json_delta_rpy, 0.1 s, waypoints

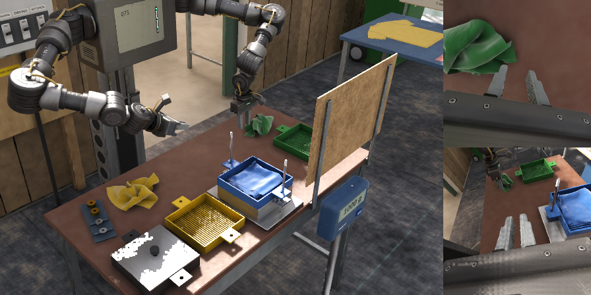R 492 -126 251, 4 88 -47, 100 -4 0, 12. L 421 271 62, 0 6 -100, -4 -100 -6, 34. Base. Camera 1505 -1012 1049, -57 61 -55, 72 69 1

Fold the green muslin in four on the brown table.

{"right": {"position": {"x": 0.2, "y": 0.7, "z": -0.2}, "rotation": {"roll": -0.3, "pitch": -0.1, "yaw": 0.1}}, "left": {"position": {"x": 3.4, "y": 4.7, "z": -30.1}, "rotation": {"roll": 0.3, "pitch": -0.2, "yaw": 6.2}}, "base": {"forward": -0.6, "left": 0.0, "turn_left": 0.0}}
